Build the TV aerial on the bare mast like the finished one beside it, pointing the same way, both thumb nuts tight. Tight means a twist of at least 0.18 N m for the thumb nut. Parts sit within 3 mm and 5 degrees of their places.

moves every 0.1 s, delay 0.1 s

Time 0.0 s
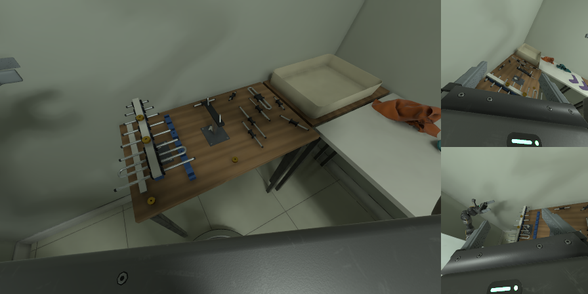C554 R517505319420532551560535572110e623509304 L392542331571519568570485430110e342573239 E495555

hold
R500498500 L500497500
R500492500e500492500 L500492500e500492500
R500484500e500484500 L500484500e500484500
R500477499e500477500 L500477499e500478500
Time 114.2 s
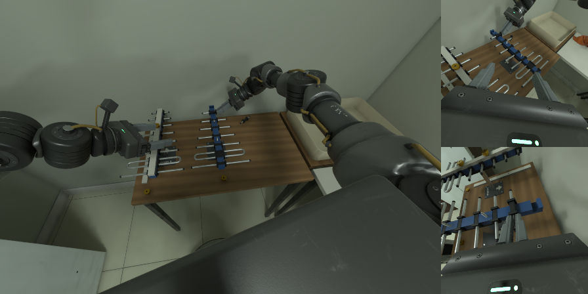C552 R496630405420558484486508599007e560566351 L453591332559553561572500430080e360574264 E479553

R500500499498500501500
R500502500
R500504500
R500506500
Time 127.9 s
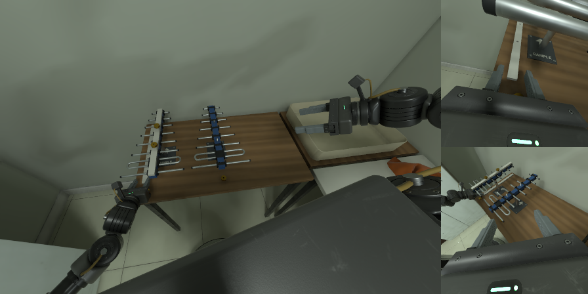C552 R561586342423553536542500591080e647520270 L411663328488548587599500514044e384629212 E479553

L499509506
L500505503
L500502501
hold
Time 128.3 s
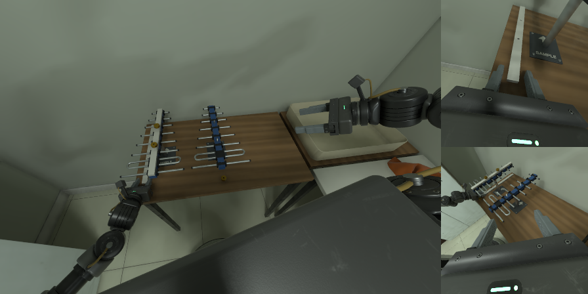C552 R561587342423553536542500591080e647519270 L411667331488548587599500514044e385630214 E479553

hold
L500500500500500500460
L500500500500500500460
L500500500500500500460
L500500500500500500467
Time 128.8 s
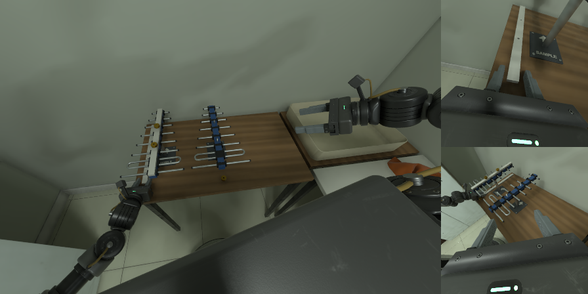C552 R561587342423553536542500591080e647519270 L411667331488548587599500514033e385630214 E479553

hold
hold
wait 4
L499494500
L499488500
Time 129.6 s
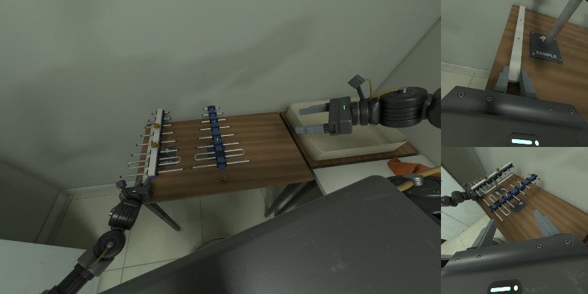C552 R561587342423553536542500591080e647520270 L411667331488548587599500514023e386630214 E479553

L499483500
L500483499
L501487494
L501493489
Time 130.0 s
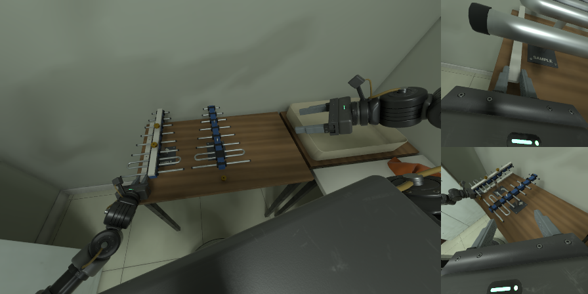C552 R561587342423553536542500591080e647520270 L410661330488549586599500514023e384629214 E479553

L501498482
L501500477
L501500472
L502500469
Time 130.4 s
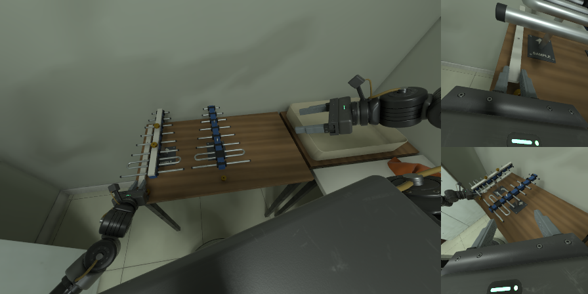C552 R561587342423553536542500591080e647520270 L411660323488549587599500514023e382628209 E479553

L501500467
L502500465
L501500464
L502500463
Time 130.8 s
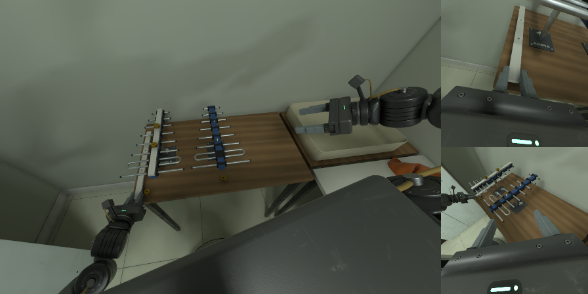C552 R561587342423553536542500591080e647520270 L412660309488549587599500513023e382626197 E479553

L501500463
L502500464501499500500
L501500466
L501500468
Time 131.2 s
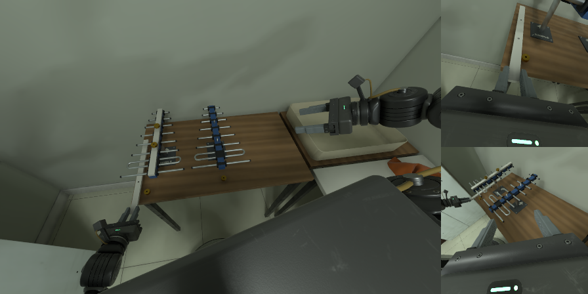C552 R561586342423553536542500591080e647520270 L412660294488548587599500514023e382622184 E479553

L501499472
L501500475
L501500480
L501501484
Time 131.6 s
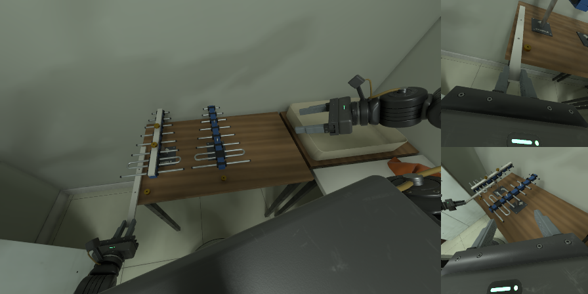C552 R561586342423553536542500591080e647520270 L413660283488548587599500514023e382618175 E479553

L501507491
L500513497
L500515500
L500512500
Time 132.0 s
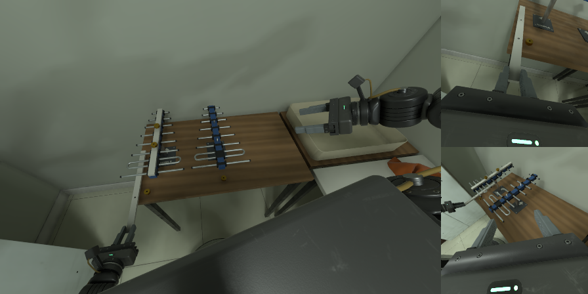C552 R561586342423553536542500591080e647520270 L413663279488548587599500514023e382616172 E479553

L500509500
L500506500
hold
hold
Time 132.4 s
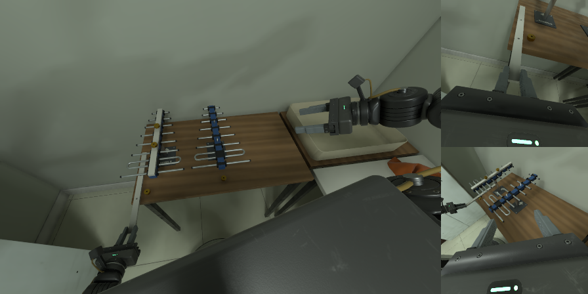C552 R561586342423553536542500591080e647519270 L413667279488548587599500514023e383617172 E479553

hold
L500500500500500500513
hold
hold
hold
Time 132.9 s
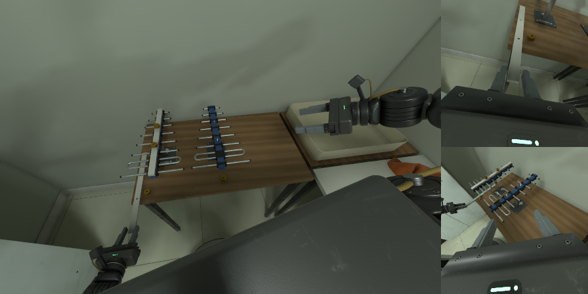C552 R561586342423553536542500591080e647519270 L413667279488548587599500514036e383617172 E479553

hold
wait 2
L499487501e495498501
L497474503e491495502
L493469513499500501500e488496509
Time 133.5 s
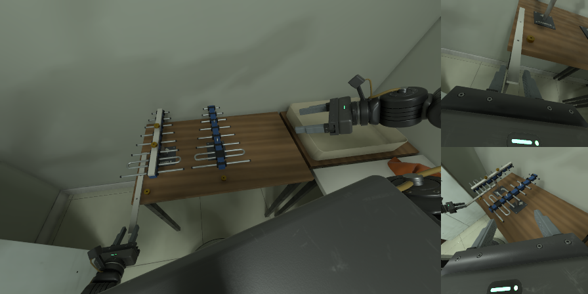C552 R561586342423553536542500591080e647519270 L412664280488548587599500514036e382617172 E479553

L489474524498500500500
L487479537496500499500
L488484546493500499500
L493491551491500499500
